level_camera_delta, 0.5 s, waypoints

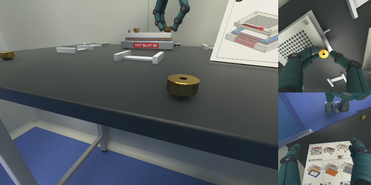R 288 -206 -15, 0 100 0, -77 0 64, 126, tips 0 -75 146, 12 74 147, -12 74 147. L 97 -23 462, -1 100 1, 65 1 -76, 27, tips 0 23 146, 12 -22 147, -12 -21 146. Base. Head 40 25. Camera 51, 0 42 91, 100 0 0

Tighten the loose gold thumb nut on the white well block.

R500500500 L502500502500371499499t500500500i500500500m500501500
